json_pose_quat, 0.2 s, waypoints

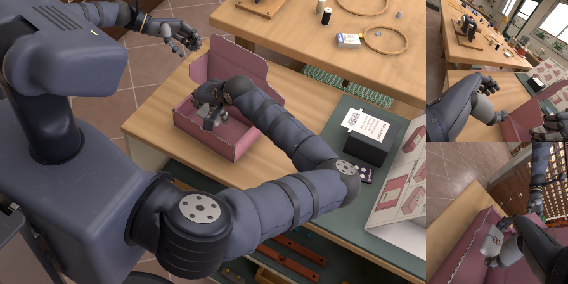R 535 14 884, 30 -2 -95, 13 99 2, 71, tips 15 4 124, 24 90 125, 7 90 125, -10 43 56, -22 42 51. L 669 177 942, -25 -88 -40, -97 24 8, 52, tips 15 -14 124, 21 -80 126, 4 -81 126, -12 -81 122, -27 -83 109. Base. Camera -187 -395 1800, 54 30 -78, 52 -86 3
{"right": {"position": [0.535, 0.014, 0.884], "rotation": [0.153, 0.066, 0.986, 0.002], "gripper": 0.071, "thumb": [0.015, 0.004, 0.124], "index": [0.024, 0.090, 0.125], "middle": [0.007, 0.090, 0.125], "ring": [-0.010, 0.043, 0.056], "little": [-0.022, 0.042, 0.051]}, "left": {"position": [0.669, 0.177, 0.942], "rotation": [0.453, 0.532, -0.644, 0.312], "gripper": 0.052, "thumb": [0.015, -0.014, 0.124], "index": [0.021, -0.080, 0.126], "middle": [0.004, -0.081, 0.126], "ring": [-0.012, -0.081, 0.122], "little": [-0.027, -0.083, 0.109]}, "base": [0.000, 0.000, 0.000]}

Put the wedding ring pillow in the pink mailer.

{"right": {"position": [0.542, 0.015, 0.850], "rotation": [0.158, 0.068, 0.985, 0.006], "gripper": 0.057, "thumb": [0.016, 0.011, 0.125], "index": [0.023, 0.085, 0.125], "middle": [0.006, 0.088, 0.125]}, "left": {"position": [0.669, 0.176, 0.942], "index": [0.021, -0.079, 0.126]}}
